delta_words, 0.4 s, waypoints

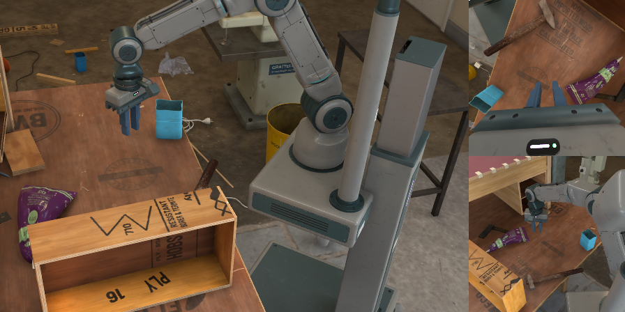R -204 902 1317, 1 100 0, -59 0 -81, 22. Camera 1137, 3 59 80, 100 -6 0

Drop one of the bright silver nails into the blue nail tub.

R left 87 down 118 away 23 cw 9
